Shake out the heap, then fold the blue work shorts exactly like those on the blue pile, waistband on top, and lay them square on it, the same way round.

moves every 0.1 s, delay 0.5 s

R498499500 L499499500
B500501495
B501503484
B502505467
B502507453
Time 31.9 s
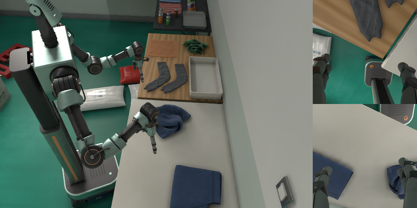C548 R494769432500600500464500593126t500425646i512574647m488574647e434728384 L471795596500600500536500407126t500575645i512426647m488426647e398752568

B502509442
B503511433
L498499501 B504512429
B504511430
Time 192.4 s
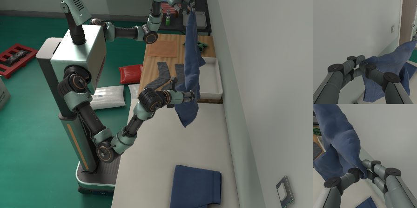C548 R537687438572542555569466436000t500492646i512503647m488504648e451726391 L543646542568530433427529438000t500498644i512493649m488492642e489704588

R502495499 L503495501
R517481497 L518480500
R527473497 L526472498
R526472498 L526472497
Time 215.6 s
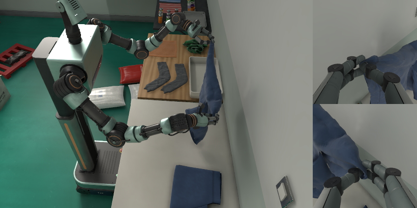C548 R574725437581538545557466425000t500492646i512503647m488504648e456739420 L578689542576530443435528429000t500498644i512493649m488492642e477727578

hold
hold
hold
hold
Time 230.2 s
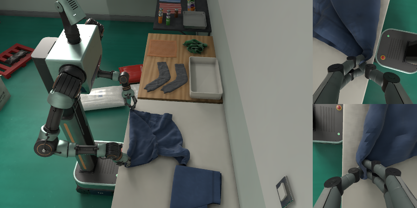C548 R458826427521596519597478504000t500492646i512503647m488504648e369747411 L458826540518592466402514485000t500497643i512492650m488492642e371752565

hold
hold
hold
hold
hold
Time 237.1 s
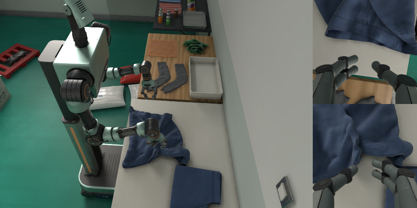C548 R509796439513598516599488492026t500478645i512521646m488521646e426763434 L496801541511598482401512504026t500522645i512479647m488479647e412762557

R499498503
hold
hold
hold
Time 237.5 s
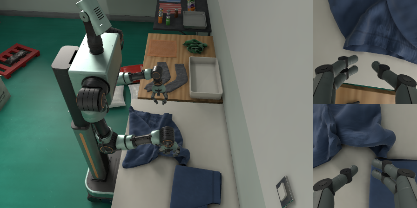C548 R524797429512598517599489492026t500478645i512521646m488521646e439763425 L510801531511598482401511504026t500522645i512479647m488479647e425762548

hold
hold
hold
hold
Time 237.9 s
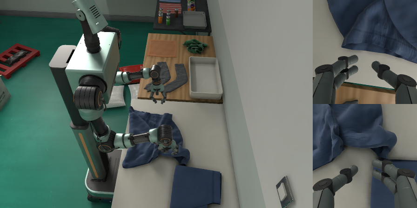C548 R522796430513598516599488492026t500478645i512521646m488521646e439763425 L508801532511598482401512504026t500522645i512479647m488479647e425762549

R509501500499500501500t500491500i500509500m500509500 L507501497501500501500t500509500i500492500m500491500
R518502501498500502500 L515503494502500502500t500510500i500490500m500490500
R522503501498500502500 L518504493502500502500
R522505502498500502500i500503500 L518505493502500502500
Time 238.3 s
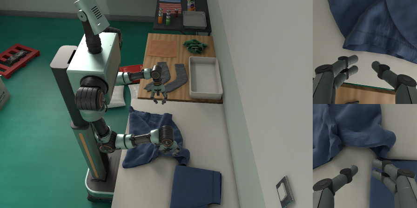C548 R523796430513598516599488492026t500478645i512521646m488521646e439763425 L509801532511598482401512504026t500522645i512479647m488479647e425762549

R521506502497500502500 L517506494502501502500
R520507502497499503500 L516507493503501502500
R520509501497499503500 L516509493503500502500
R520512501497500503500 L516510493503500502500
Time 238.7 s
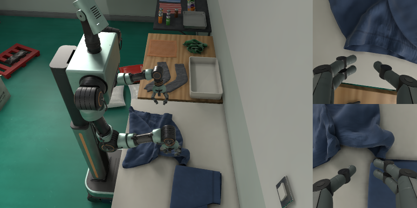C548 R526797430511598515599490492038t500472645i512527646m488526647e443762427 L512802531510598483401511504037t500528646i512474647m488474647e429763545

R518514502496500503500 L515512493503500503500
R516514502496500503500 L512512494503501503500
R512515501497500502500 L508513496503501502500
R508515501498500501500 L505513496502500502500
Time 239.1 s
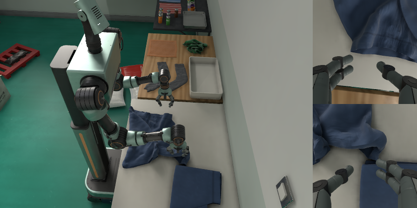C548 R536800431507599511600494493044t500469645i512530646m488530646e454760429 L520805528506599487400507505045t500532645i512469647m488469647e438763539

R504517501 L503513496
R503517501 L502513497
R502518501500500500500 L501514499
R502518501 L501514499
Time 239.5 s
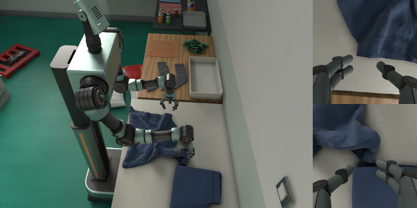C548 R544806431502600506600499494044t500469645i512530646m488530646e463756432 L526810525501600491400502506045t500532645i512469647m488469647e446762534

R501518500 L500513499
R500516500 L499511499
R499509500 L499507500
R499502500
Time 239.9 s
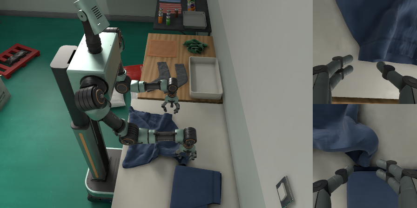C548 R547814432500600504600500494044t500469645i512530646m488530646e467755432 L528817523499600493400500506045t500532645i512469647m488469647e449762533

hold
hold
hold
hold
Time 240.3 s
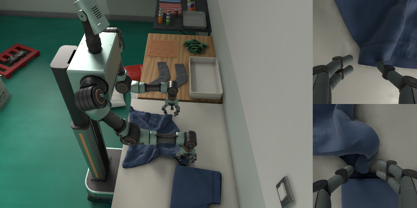C548 R548822432500600504600500494044t500469645i512530646m488530646e468754431 L529822523499600493400500506045t500532645i512469647m488469647e450762533

L499498499
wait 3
R499500499 L499496498
R499503498499500500500 L499495496
R499505498 L499498495
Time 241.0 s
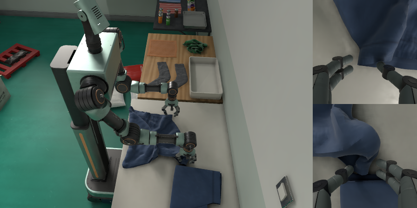C548 R548823432500600504600500494044t500469645i512530646m488530646e468754431 L529823523499600493400500506045t500532645i512469647m488469647e450762533

R499506500 L499504496
R499505500 L499508497
R499505500 L499510499
R499504500 L499509500
R499503500 L499508501
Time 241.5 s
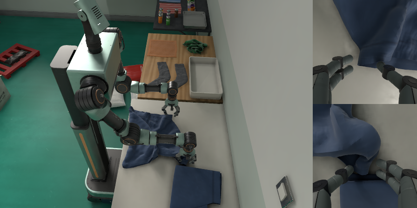C548 R548823431500600504600500494044t500469645i512530646m488530646e468754431 L529822522500600493400500506045t500532645i512469647m488469647e449762532

L499504501
hold
hold
hold
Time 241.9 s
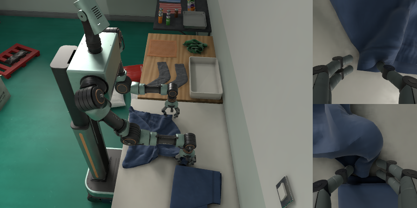C548 R548826431500600503600500494044t500469645i512530646m488530646e469754431 L529825521499600493400500506045t500532645i512469647m488469647e450761532

R499500500 L499500500
R499501500 L499502500
R500502500 L499502500
R500502501 L499502500
R499502501 L499502500
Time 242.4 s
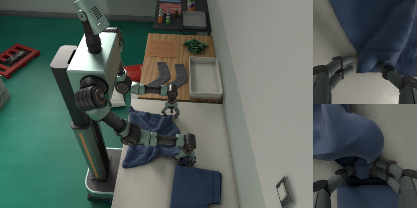C548 R548827431500600503600500494044t500469645i512530646m488530646e469754431 L529828521499600493400500506045t500532645i512469647m488469647e450761532

R499502500 L499502500
R499502500 L499503500
L499502500
Lm500499501
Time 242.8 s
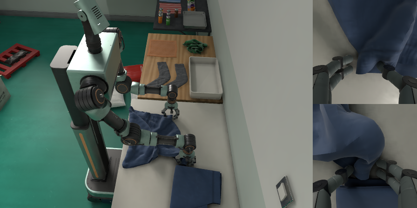C548 R548828431500600503600500494044t500469645i512530646m488530646e469753431 L529828521500600493400500506045t500532645i512469647m488469647e450761532

hold
hold
Rt500503500i500496500m500496500 Lt500496501i500504500m500503501
Rt500504500i500495500 Lt500495500i500505500m500504500
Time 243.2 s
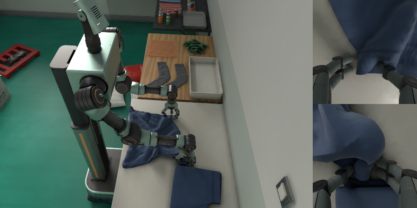C548 R548829431500600503600500494044t500469645i512530646m488530646e470753431 L529829521500600493400500506045t500532645i512469647m488470646e450761532

Rm500496500 Lt500495500i500505500m500505500
Rt500504500i500495500m500496500 Lt500494500i500505500m500505500
Rt500504500i500495500m500496500 Lt500495500i500505500m500505500
Rt500504500m500496500 Lt500495500i500505500m500505500
Rt500504500i500495500m500496500 Lt500495500i500505500m500505500
Rt500504500i500495500m500496500 Lt500495500i500505500m500505500
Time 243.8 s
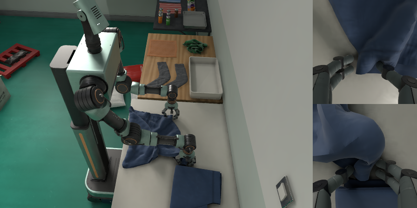C548 R548829431500600503600500494040t500470645i512527646m488528646e470753431 L529829521500600493400501506041t500530646i512471647m488471647e450761532

Rm500496500 Lt500495500i500505500m500505500
Rt500504500i500495500m500496500 Lt500495500i500506500m500505500
Ri500495500m500496500 Lt500495500i500506500m500505500
Rt500504500i500495500m500496500 Lt500495500i500506500m500505500
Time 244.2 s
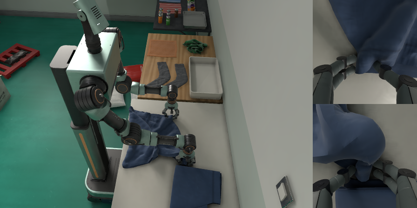C548 R548829431500600503600500494032t500474645i512522646m488524646e470753431 L529829521500600493400500506031t500525646i512477647m488475646e450761532

R499502500i500495500m500496501 Lt500495500i500506500m500505500
Rt500503501i500495500m500496501 Lt500495500i500506499m500505500
Rt500503501i500495500m500496501 Lt500495500i500507499m500505500
Rt500504501i500495500m500495500 Lt500494500i500506499m500505500
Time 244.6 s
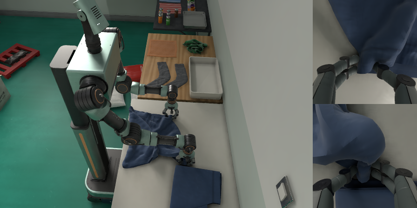C548 R548829431500600503600500494024t500477645i512517646m488520646e470753431 L529829521500600493400500506022t500521646i512482647m488480646e450761532

Rt500505500i500495500m500494500 Lt500494500i500506500m500505500
Rt500505500i500494500m500494500 Lt500494500i500505500m500505500
R499502500t500506500i500494500m500494500 L499502500t500499500i500505500m500505500
Rt500505500i500494500m500494500 Li500506500m500505500
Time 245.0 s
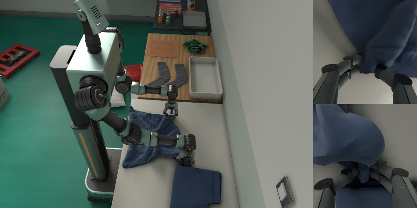C548 R548829431500600503600500494016t500480645i512512647m488516647e470753431 L529829521500600493400500506012t500516646i512488647m488485646e450761532

Rt500505500i500495500m500494500 L499502501i500506499m500506499
Rt500506499i500496499m500494499 Lm500506499
Rt500507498i500493497m500495498 Lm500506500
R498502500t500519491i500484492m500486493 Lm500506500
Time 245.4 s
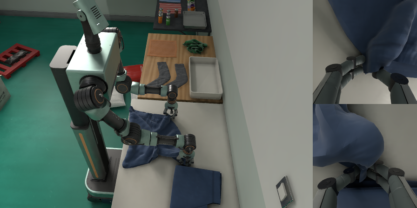C548 R548829431500600503600500494007t500485646i512507647m488510647e470753431 L529829521499600493400500506002t500511646i512493647m488490647e450761532

Rt500529483i500476486m500478487 Lt500492497i500507497m500505498
Rt500531480i500473484m500476486 Lt500480490i500516492m500513492
Lt500469482i500523486m500521487
Ri500474484 Lt500467480i500525485m500523486
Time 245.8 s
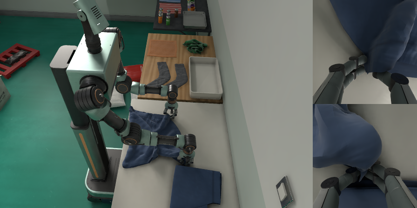C548 R548828431500600503600500494000t500488646i512503648m488505648e470753431 L529828521500600493400500506000t500512646i512497648m488494647e450761532

L499502500
R498502500
hold
hold
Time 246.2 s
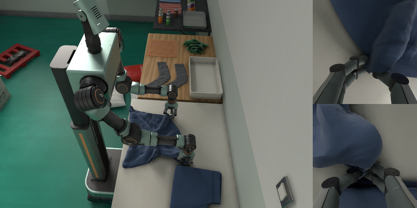C548 R548829431500600503600500494000t500490645i512502647m488502646e470753431 L529829521500600493400500506000t500512646i512498647m488497646e450761532

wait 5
R499503500
hold
R498502500 L499503500
hold
L499502500
hold
hold
hold
hold
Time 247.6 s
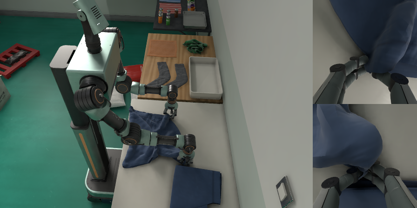C548 R548829431500600503600500494000t500490645i512502647m488502646e470753430 L529829521499600493400500506000t500511646i512499647m488497646e451761532

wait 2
R497495499501500499500 L498498501
R496488498 L498495502
R496483497501499498500t500529482 L498493502
R496480498501499498500 L498491501499500499500
R496479497501500498500 L498490501
R496479497501500497500 L498490501499500500500
R497479496501500497500 L499490501
R497478496502500498500 L499489501499500500500
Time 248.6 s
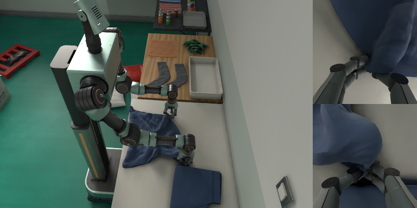C548 R547827431501600504600499494000t500491645i512502647m488502646e468754430 L529828521499600493400500506000t500511646i512499647m488497646e450762532

R497475496502500498500 L499488501498500500500
R497474495501500497500 L498487501
R497474495501500497500 L498486501499500500500
R496474494501500496500 L499487500498500499500
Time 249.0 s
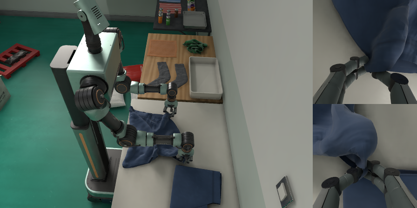C548 R546818430505600506600495494000t500491645i512502647m488502646e463756429 L528824521500600492400500506000t500511646i512499647m488497646e449762533

R497471494501500495500 L500486500498500499500
R497472494501500494500 L499486500498500498500
R497472494501499494500 L499485500498500498500
R497472493501499494500 L499486500498501498500
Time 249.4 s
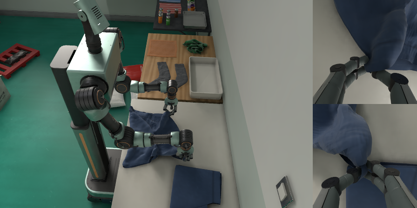C548 R545808428509599508599492494000t500491645i512502647m488502646e461758428 L528819522500599490400500506000t500511646i512499647m488497646e449762533

R497472493501500494500 L500485499498501498500
R497473493500500494500 L499486499498500498500
R497473493500500494500 L500486499498500498500
R497475493501500494500 L499487499498500498500t500469481
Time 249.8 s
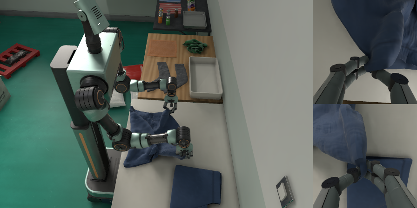C548 R544796425516598510599484494000t500491645i512502647m488502646e458759425 L528814522502599487400502506000t500511646i512499647m488497646e448762534

R498476493501500494500 L499487498498500498500
R498476493500500494500 L500487498498500498500
R498478493500500495500 L500488499498500498500
R498480494501500496500 L500489499498500498500
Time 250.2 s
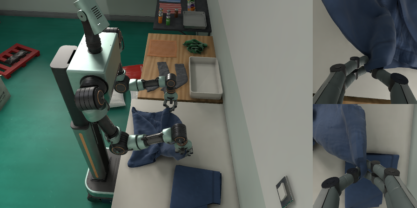C548 R544785422525596511597476495000t500491645i512502647m488502646e456759420 L528808521504599484400506507000t500511646i512499647m488497646e447762534

R498481494501499496500 L499490499
R498481494500499496500 L499490498499500499500
R498482494500500496500 L500490498498500498500
R498483495500500496500 L500491499
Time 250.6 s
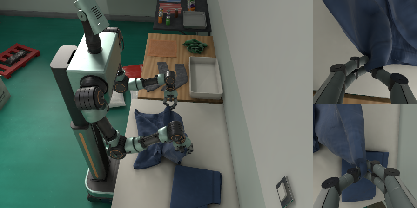C548 R543775419533594511594467494000t500491645i512502647m488502646e454759414 L528802520507598481401509506000t500511646i512499647m488497646e446762534

R498489497500500497500
L499497500
hold
hold
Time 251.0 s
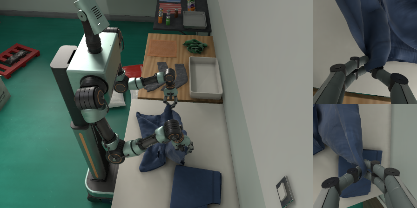C548 R543766416539591512592461495000t500491645i512502647m488502646e454757407 L529798520510597479401511506000t500511646i512499647m488497646e446762534

hold
hold
hold
L499500502
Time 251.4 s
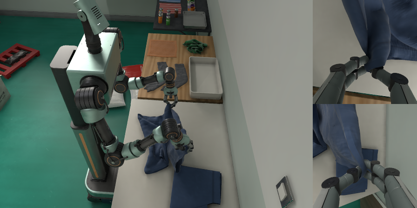C548 R543762415543590512590458495000t500491645i512502647m488502646e453756403 L529796519511597478401512506000t500511646i512499647m488497646e447762534

hold
L499499501
hold
hold
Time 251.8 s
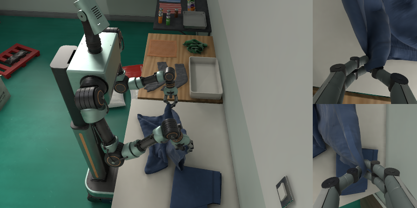C548 R543762415543590512590458495000t500491645i512502647m488502646e453756403 L529796519511597478401512506000t500511646i512499647m488497646e447762534

hold
hold
hold
hold
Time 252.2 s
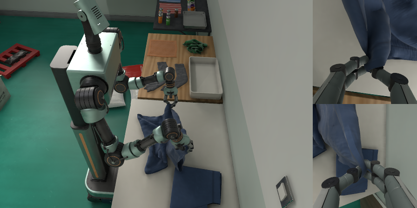C548 R543762415543590512590458495000t500491645i512502647m488502646e453756403 L529796519511597478401512506000t500511646i512499647m488497646e447762535

hold
hold
hold
hold
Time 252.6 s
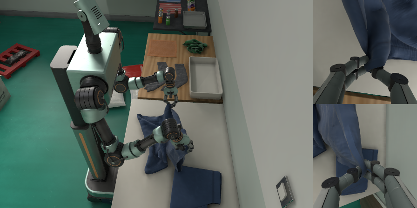C548 R543762415543590512590458495000t500491645i512502647m488502646e453756403 L529796519511597478401512506000t500511646i512499647m488497646e447762534

hold
hold
R504501502 L501500503
R509504503501500499500 L502501504500499500500
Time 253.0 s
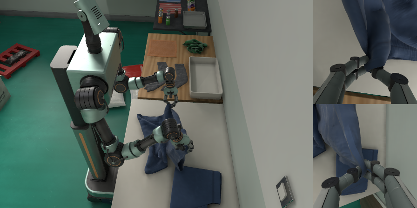C548 R543762415543590512590458495000t500491645i512502647m488502646e453756403 L529796519511597478401512506000t500511646i512499647m488497646e447762534

R512506504 L504501505
R512506504501500498500 L504501506500499500500
R511506504 L504501506
R510506504500501498500 L503501505500499499500
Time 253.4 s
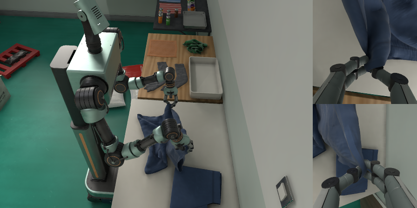C548 R543762415543590512590458495000t500491645i512502647m488502646e453756403 L529796519511597478401512506000t500511646i512499647m488497646e447762534

R511506504501501498500 L503502505500498499500
R512507504 L503502506
R512508504501500498500 L504502506500499500500
R512509505 L505503505500499500500
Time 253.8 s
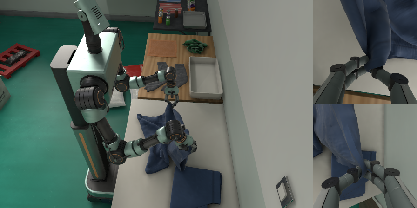C548 R548766417544589514590456494000t500491645i512502647m488502646e455757406 L531797521511597478401512505000t500511646i512499647m488497646e448762537

R512509505500500498500 L505503506500499500500
R513509505501501498500 L504503506500498500500
R513510505501501498500 L504503506
R513510506501500497500 L505503507500499500500
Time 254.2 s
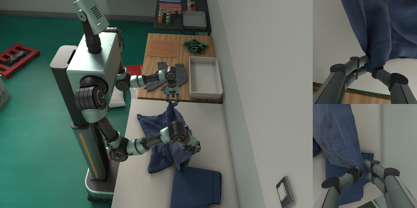C548 R554769418546588514589455493000t500491645i512502647m488502646e457757410 L533798523512597478401513503000t500511646i512499647m488497646e449762540

R514511506501500497500 L505504507500499500500
R514512506501501498500 L505505507500498500500
R513513506501501498500 L506505507500498500500
R513513506501500498500 L506505508500498500500
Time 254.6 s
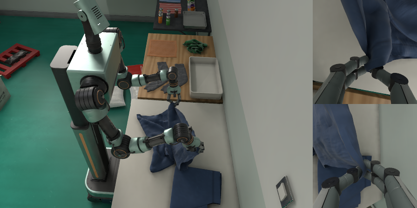C548 R560774420548586515588453492000t500491645i512502647m488502646e459757414 L535800525512597479401512500000t500511646i512499647m488497646e451762543

R514513506501500497500 L506504507
R514513507 L505505507500499499500
R512514507500500497500 L505506507501498499500
R512515507500500497500 L505507508
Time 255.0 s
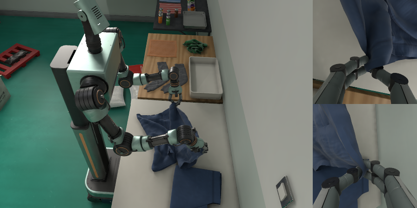C548 R566779423551585516586450490000t500491645i512502647m488502646e461757418 L538802528512597479401512498000t500511646i512499647m488497646e453762546

R511515507500500497500 L505506507501499500500
R512515507500500497500 L505507507501499500500
R511516507499500497500 L506507507
R511516508500500497500 L505508507501499500500
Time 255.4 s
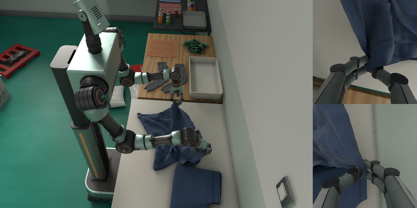C548 R573785426553583517585448490000t500491645i512502647m488502646e464756421 L541805531513597479401513496000t500511646i512499647m488497646e455762549

R510515507500501497500 L505508507
R510515506500501497500 L504508507501499499500
R509515507500500497500 L504508506501499499500
R509515507 L504508506501499500500
